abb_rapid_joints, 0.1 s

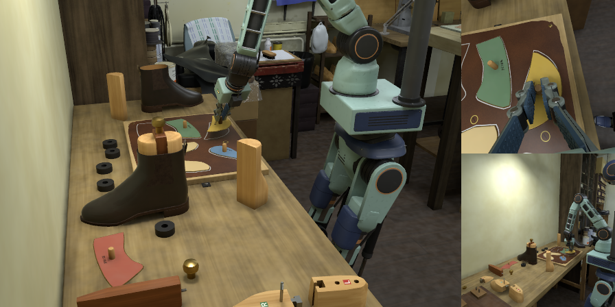R joints -2 34 -3 132 93 -36 158, 422 -172 92, 17 -61 -78, -97 -26 0, 13. Torso joints 436. Base. Camera 607 1340 658, -13 -90 -42, -99 14 0
MoveAbsJ [-2.0,33.6,-2.7,132.5,92.6,-35.8,157.8], vmax, fine, tool0;
g_MoveTo 12.7;
Set_torso [435.6];
Set_base [0.0,0.0,0.0];

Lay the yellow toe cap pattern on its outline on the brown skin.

MoveAbsJ [-1.7,36.0,-3.5,131.9,88.9,-34.9,161.2], vmax, fine, tool0;
g_MoveTo 0.2;
